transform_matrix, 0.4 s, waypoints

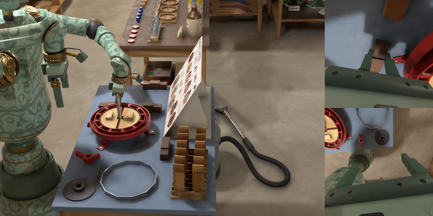R 303 -367 1182, 0 0 -100, 0 -100 0, 110. L 423 124 830, -17 2 -99, -10 -99 0, 29. Base. Camera 602 -1648 1915, 1 85 -53, 100 -4 -4
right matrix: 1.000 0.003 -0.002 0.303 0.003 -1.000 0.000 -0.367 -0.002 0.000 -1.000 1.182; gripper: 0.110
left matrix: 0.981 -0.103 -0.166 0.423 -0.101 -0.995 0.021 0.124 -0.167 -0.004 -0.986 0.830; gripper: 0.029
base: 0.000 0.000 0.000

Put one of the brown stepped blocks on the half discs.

left matrix: 0.981 -0.103 -0.166 0.423 -0.100 -0.995 0.021 0.124 -0.167 -0.004 -0.986 0.856; gripper: 0.019
